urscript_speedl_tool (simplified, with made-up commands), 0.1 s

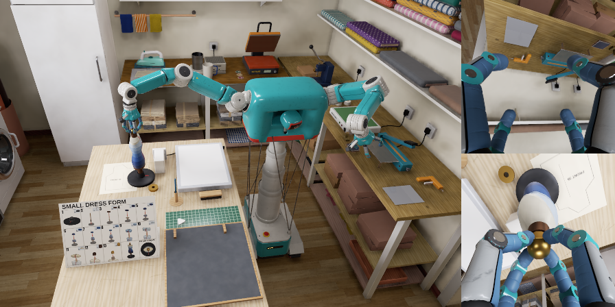R -447 938 1430, 0 100 0, -49 0 87, 17, tips 0 -15 122, 16 0 122, 0 16 122, -15 0 122. L 668 882 1274, 55 77 32, -83 44 34, 84, tips 0 48 123, 49 0 123, 0 -49 123, -49 0 123. Base. Camera 1257, 2 60 80, 100 -4 0

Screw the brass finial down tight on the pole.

right: speedl(in_tool([-0.005, 0.006, 0.000, 0.03, 0.02, 1.78]), a=5)
right: rq_move(250)
right: set_thumb([0.000, 0.000, 0.000])
right: set_index([0.000, 0.000, 0.000])
right: set_middle([0.000, 0.000, 0.000])
right: set_ring([0.000, 0.000, 0.000])
left: speedl(in_tool([0.000, 0.000, 0.000, 0.00, 0.00, 0.00]), a=5)
left: rq_move(84)
left: set_thumb([0.000, 0.000, 0.000])
left: set_index([0.000, 0.000, 0.000])
left: set_middle([0.000, 0.000, 0.000])
left: set_ring([0.000, 0.000, 0.000])
set_base([0.000, 0.000, 0.00])
